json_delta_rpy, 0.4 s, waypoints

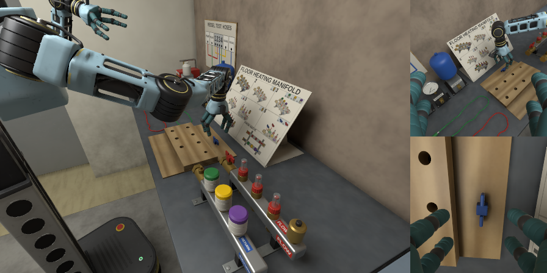R 553 -248 71, -7 3 -100, 94 -33 -8, 63, tips 18 -39 131, 19 39 131, -19 39 131, -19 -38 131. L 399 156 449, 54 -72 -44, -84 -49 -24, 112, tips 19 66 131, 19 -66 131, -19 -66 131, -19 66 131. Base. Camera 24 -773 514, 56 63 -54, 73 -68 -4

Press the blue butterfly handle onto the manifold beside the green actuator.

{"right": {"position": {"x": 2.3, "y": 3.4, "z": -11.5}, "rotation": {"roll": 0.2, "pitch": -0.8, "yaw": -1.9}, "thumb": {"thumb_x": 0.0, "thumb_y": -0.2, "thumb_z": 0.0}, "index": {"index_x": 0.0, "index_y": 0.4, "index_z": 0.0}, "middle": {"middle_x": 0.0, "middle_y": 0.4, "middle_z": 0.0}, "ring": {"ring_x": 0.0, "ring_y": 0.0, "ring_z": 0.1}}, "left": {"position": {"x": -0.2, "y": -0.6, "z": 0.2}, "rotation": {"roll": 0.0, "pitch": -0.1, "yaw": -0.1}}}
